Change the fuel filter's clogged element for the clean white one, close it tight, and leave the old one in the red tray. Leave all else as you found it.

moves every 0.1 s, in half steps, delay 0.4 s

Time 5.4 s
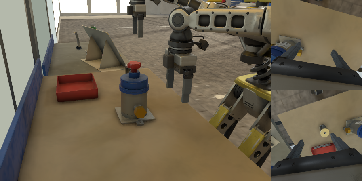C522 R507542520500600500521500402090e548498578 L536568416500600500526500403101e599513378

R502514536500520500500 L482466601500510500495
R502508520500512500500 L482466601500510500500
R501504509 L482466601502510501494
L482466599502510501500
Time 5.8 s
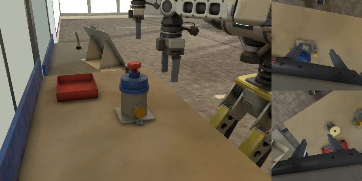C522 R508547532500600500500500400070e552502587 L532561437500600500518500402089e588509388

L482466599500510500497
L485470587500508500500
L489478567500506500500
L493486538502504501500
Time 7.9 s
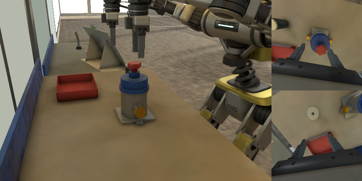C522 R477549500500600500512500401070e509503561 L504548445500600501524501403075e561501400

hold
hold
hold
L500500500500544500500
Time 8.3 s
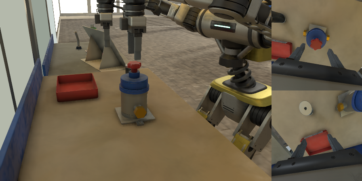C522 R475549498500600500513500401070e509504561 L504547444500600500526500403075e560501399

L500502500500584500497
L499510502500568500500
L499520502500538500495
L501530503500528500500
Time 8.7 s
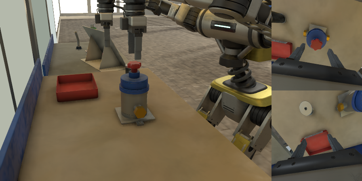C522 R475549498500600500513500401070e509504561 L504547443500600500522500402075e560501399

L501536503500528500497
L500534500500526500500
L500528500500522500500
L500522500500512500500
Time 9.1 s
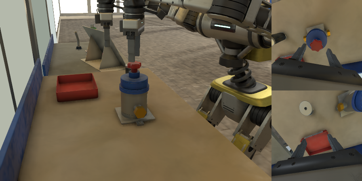C522 R475549498500600500513500401070e509504561 L504551444500600500474500403067e559505399

L500516500
L500510500
hold
L500500500
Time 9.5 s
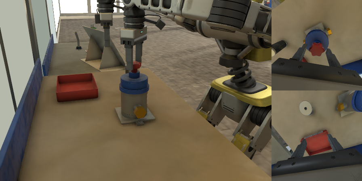C522 R475549497500600500513500401070e509504561 L504558444500600500459500409064e559508398

L500498500500500500472
hold
hold
hold
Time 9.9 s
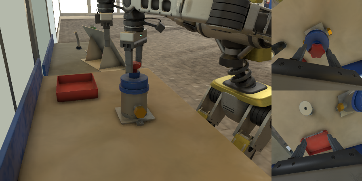C522 R475549497500600500513500401070e509504561 L504559444500600500459500409064e559509397

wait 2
L500500500500454500500
L500500500500408500500
L500500500500390500500e503484502
L500500500500390500500
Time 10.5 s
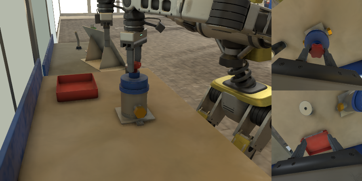C522 R475549497500600500513500401070e509504561 L504559444500600500459500409045e559509398

L500500500500390500500
L500500500500388500500
L500500500500388500500
L500500500500388500500
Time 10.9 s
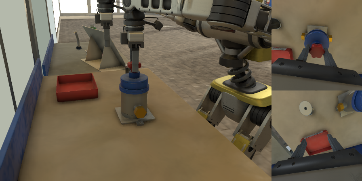C522 R475549497500600500513500401070e509504561 L504559444500600500523500403045e559507398

L500500500500390500500e504482505
L500500500500390500500
L499500502500388500500
L499500502500388500500
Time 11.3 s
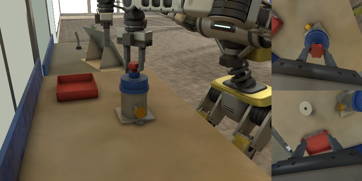C522 R475549497500600500513500401070e509504561 L504559444500600500588500452045e560505398

L499500502500390500500
L499500502500390500500e506478509
L499500502502388501500
L499500502502388501500
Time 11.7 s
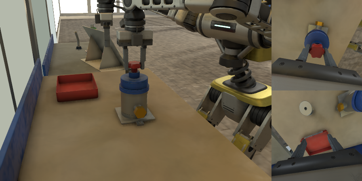C522 R475549497500600500513500401070e509504561 L504559444500600500594500533045e560501399

L499500502502388501500
L499500502502390501500
L497500501502390501500
L497500501502388501500e507476515
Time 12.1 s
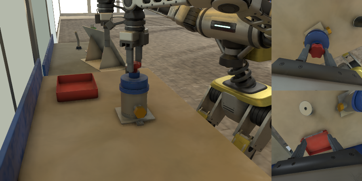C522 R475549497500600500513500401070e509504561 L504559444500600500529500596045e562496401

L498500499502388501500
L498500499502388501500
L498500499502390501500
L498500499500390500500
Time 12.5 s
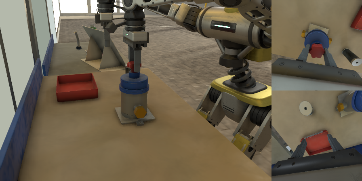C522 R475549497500600500513500401070e509504561 L504559444500600500458500591045e562493403

L498500499500388500500
L500500500500388500500
L500500500500390500500
L500500500500404500511e509476526
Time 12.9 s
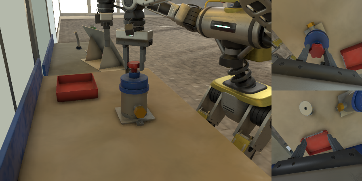C522 R475549498500600500513500401070e509504561 L504558444500600500402500519045e564488408

L500500500500482500500
L500500500500566500500
L499502497500604500500
L498500499500610500500
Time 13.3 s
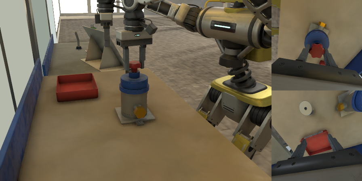C522 R475549497500600500513500401070e509504561 L504558444500600500418500443046e565483412

L500500500500610500500
L500500500500610500500
L500500500502612501500
L500500500502612501500
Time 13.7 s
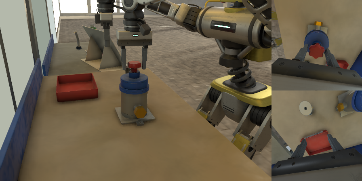C522 R475549497500600500513500401070e509504561 L504559444500600500400500493056e564485410

L500500500499610502500
L500500500499610502500
L500500500500610500500
L500500500500610500500e496514492
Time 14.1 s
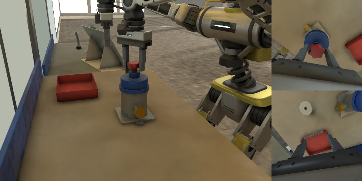C522 R475549497500600500513500401070e509504561 L504558444500600501436499577056e563492404

L500500500500612500500
L502500501500612500500
L500502500500610500500
L500500500500610500500
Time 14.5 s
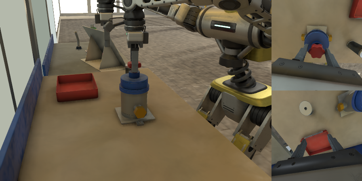C522 R475549497500600500513500401070e509504561 L504558444500600500513500599056e562496401

L500500500500610500500
L500500500500612500500
L500500500500612500500e499508497
L500500500502610501500
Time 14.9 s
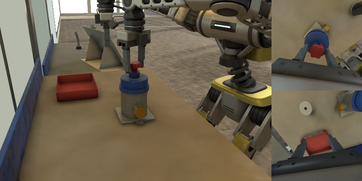C522 R475549497500600500513500401070e509504561 L504559444500600500583500556056e561500400

L500500500500610500500
L500500500500612500500
L499500502499612502500
L500500500499610502500
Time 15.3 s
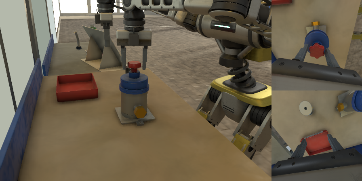C522 R475549498500600500513500401070e509504561 L504558444500600500599500486056e560502399

L500500500500610500500
L500500500500596500481
L500500500500518500500
L500500500500434500500
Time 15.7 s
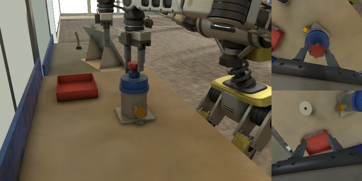C522 R475549498500600500513500401070e509504561 L504558444500600500547500412056e559506398

L500500500500396500500e502484504
L500500500500390500500
L500500500501390498500
L500500500501388498500
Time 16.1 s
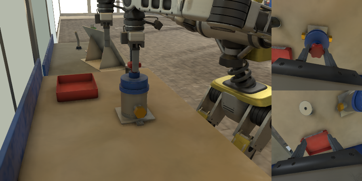C522 R475549497500600500513500401070e509504561 L504558444500600500524500403045e559508398

L500500500500388500500
L500500500500388500500e504482505
L499500502501388498500
L499500502501390498500
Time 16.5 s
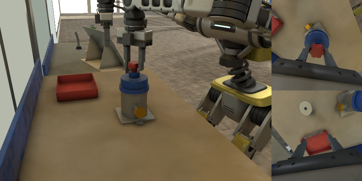C522 R475549497500600500513500401070e509504561 L504558444500600500592500461045e560504398

L499500502500390500500
L499500502500388500500e506478509
L499500502502388501500
L499500502502390501500
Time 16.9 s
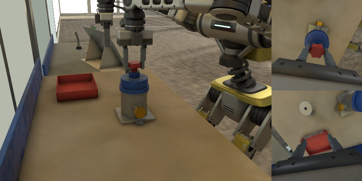C522 R475549497500600500513500401070e509504561 L504558444500600500594500533045e560501399

L499500502502390501500
L499500502502388501500
L497500501502388501500e506478512
L497500501502390501500
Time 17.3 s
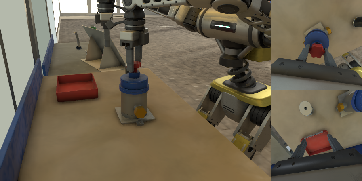C522 R475549497500600500513500401070e509504561 L504558444500600500529500596045e561496401

L498500499502390501500
L498500499502388501500
L498500499502388501500
L498500499502390501500
